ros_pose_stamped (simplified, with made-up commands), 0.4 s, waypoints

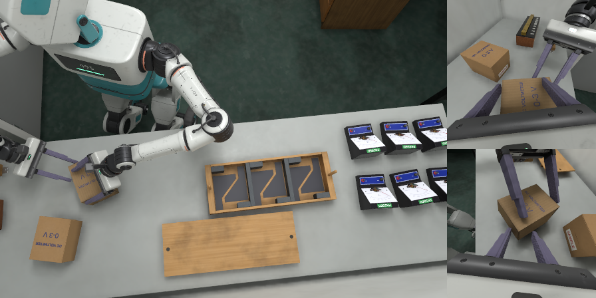R 472 -27 72, 0 64 -77, 100 0 0, 56. L 513 52 106, 42 -65 -63, -76 -64 15, 111. Base. Camera 539 563 1227, -24 -6 -97, -26 97 0
right_pose: {position: {x: 0.4724, y: -0.0275, z: 0.0715}, orientation: {x: -0.665, y: -0.665, z: -0.239, w: 0.242}}
right_gripper: {position: 0.0564}
left_pose: {position: {x: 0.5126, y: 0.0518, z: 0.1062}, orientation: {x: 0.832, y: -0.352, z: 0.354, w: 0.241}}
left_gripper: {position: 0.1115}
base: {forward: 0.0000, left: 0.0000, turn_left: 0.000}

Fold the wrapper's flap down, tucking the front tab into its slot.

right_pose: {position: {x: 0.4786, y: -0.0230, z: 0.0691}, orientation: {x: -0.666, y: -0.663, z: -0.241, w: 0.242}}
right_gripper: {position: 0.0556}
left_pose: {position: {x: 0.5116, y: 0.0513, z: 0.1042}, orientation: {x: 0.830, y: -0.361, z: 0.358, w: 0.229}}
left_gripper: {position: 0.1104}
base: {forward: -0.0006, left: 0.0000, turn_left: 0.000}
